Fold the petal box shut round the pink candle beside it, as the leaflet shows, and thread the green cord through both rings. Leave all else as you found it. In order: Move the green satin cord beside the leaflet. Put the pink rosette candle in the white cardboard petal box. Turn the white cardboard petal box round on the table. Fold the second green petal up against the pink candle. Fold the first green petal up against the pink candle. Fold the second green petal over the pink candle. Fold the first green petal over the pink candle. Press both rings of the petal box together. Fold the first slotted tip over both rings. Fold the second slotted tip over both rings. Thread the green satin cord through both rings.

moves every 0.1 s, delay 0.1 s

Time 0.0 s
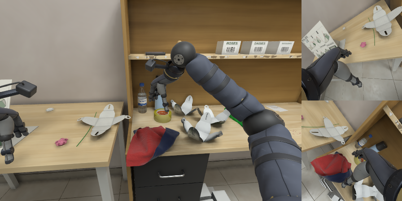C523 R507553370500600500450500587096t515488623i521606624m504606625r487607622l472604602e581551329 L407560318500600500550500413096t515512623i521394624m504394625r487393622l472396602e377544235 E470522

hold
Rm500498500
Ri498500500m500481499r500489501l500498501
Ri496500500m500456485r500458494l502476507
Ri495500500m502444462r502436467l506446496
Ri496500500m502457456r503447447l507438468
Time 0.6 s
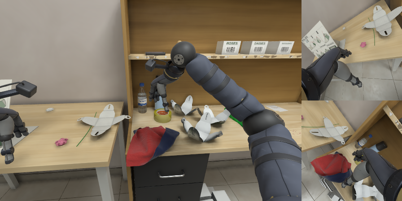C523 R507553370500600500450500587081t515488623i518606624m504563611r488565615l474579609e581551329 L407560318500600500550500413096t515512623i521394624m504394625r487393622l472396602e377544235 E470522

Rm502480467r502475452l504460454
Rl502486464
Rm500498493
Rm500500495r500500498l501500497
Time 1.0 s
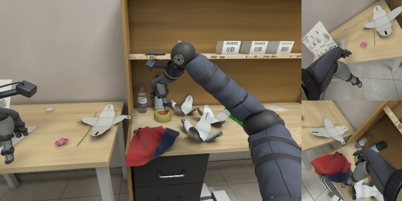C523 R507553370500600500450500587071t515488623i515605624m506543578r490540567l478538564e581551329 L407560318500600500550500413096t515512623i521394624m504394625r487393622l472396602e377544235 E470522

R500499500r500500499l501500498 L500499500
R500496500l501500498e500496500 L500496500e500496500
R500491500e500491500 L500491500e500491500
R500487499l500500498e500487500 L500487499e500487500
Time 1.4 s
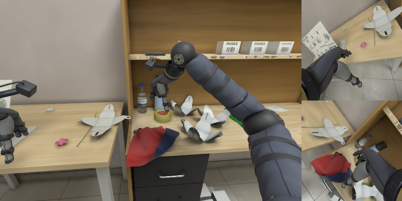C523 R507552370500600500450500587071t515488623i515605624m506543574r490540566l479538562e581551329 L407560318500600500550500413096t515512623i521394624m504394625r487393622l472396602e377544235 E470522

R500483499e500483500 L500483499e500483500
R500480500e500480500 L500480500e500480500
R500476500l500501499e499478500 L500476500e501478501
R500476500e498479501 L500476500e501479501
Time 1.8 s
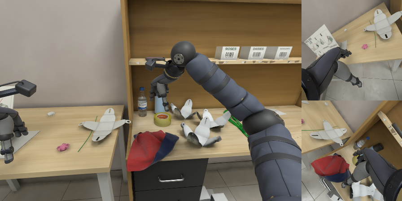C523 R507552370500600500450500587071t515488623i515605624m506543574r490540566l479538560e581551329 L407560318500600500550500413096t515512623i521394624m504394625r487393622l472396602e377544235 E470522

R500477500e499479501 L500477500e501479501
R500477500e500478500 L500478500e500478500
R500478500e500478500 L500478500e500478500
R500479500e500479500 L500478500e500478500
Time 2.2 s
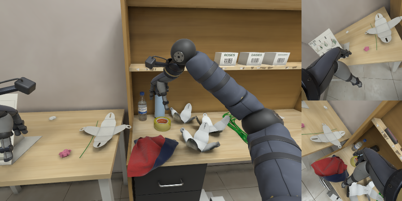C523 R507551370500600500450500587071t515488623i515605624m506543574r490540566l478539560e580551329 L407559318500600500550500413096t515512623i521394624m504394625r487393622l472396602e377543235 E470522

R500479500e500479500 L500479500e500479500
R500479500e501479500 L500480500e500480500
R500479499e501479500 L500479499e500479500
R500478499e500478500 L500478499e500478500
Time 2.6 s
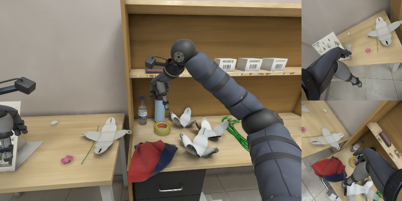C523 R507551370500600500450500587071t515488623i515605624m506544574r490540566l478539560e580551329 L407559318500600500550500413096t515512623i521394624m504394625r487393622l472396602e377544235 E470522

R501478500e500478500 L500479500e500478499
R500480500e500480500 L500480500e500480500
R500481500e500481500 L500480500e500480500
R500480500e500480500 L500480500e500480500
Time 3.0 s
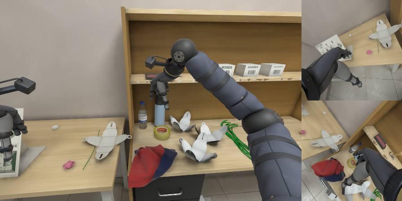C523 R507551370500600500450500587071t515488623i515605624m506543574r490540566l478539560e580551329 L407559318500600500550500413096t515512623i521394624m504394625r487393622l472396602e377543235 E470522

R500480500e500480500 L500481500e500480500
R500479500e500479500 L500479500e500480500
R500479500e500480500 L500479500e500480500
R500480500e500480500 L500480500e500480500
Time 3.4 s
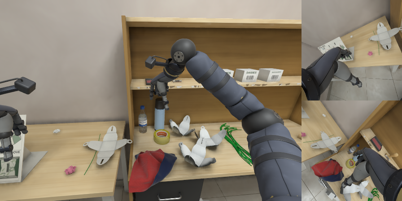C523 R507551370500600500450500587071t515488623i515605624m506543574r490540566l478539560e580550329 L407558318500600500550500413096t515512623i521394624m504394625r487393622l472396602e377543235 E470522

R500482500e501481500 L500482499e499481500
R500479499e500479500 L500479499e500479500
R500479499e500479500 L500479500e500479500
R500478499e500479500 L500478500e500479500
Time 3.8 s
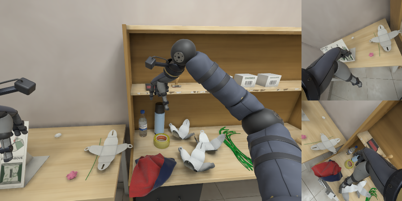C523 R507551370500600500450500587071t515488623i515605624m506543574r490540566l478539560e580551329 L407559318500600500550500413096t515512623i521394624m504394625r487393622l472396602e377543235 E470522

R500478500e500478500 L500478500e500479500
R500479500e500479500 L500479500e500479500
R500480500e500480500 L500480500e500479500
R500480500e500480500 L500480500e500479500
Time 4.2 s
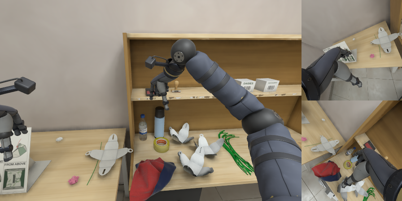C523 R507551370500600500450500587071t515488623i515605624m506543574r490540566l478539560e580551329 L407559318500600500550500413096t515512623i521394624m504394625r487393622l472396602e377543235 E470522

R500479500e500479500 L500479500e500479500
R500480500e501479500 L500480499e500480500
R500483500e502480499 L500483499e499481499
R500487500e503484499 L500487500e499484499
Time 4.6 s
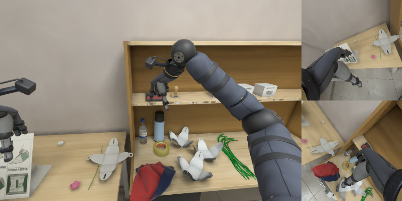C523 R507552370500600500450500587071t515488623i515605624m506544574r490540566l478539560e581551329 L407560318500600500550500413096t515512623i521394624m504394625r487393622l472396602e377544235 E470522

R500491499e501490500 L500491500e499489500
R500495500e500495500 L500495500
hold
R500499500
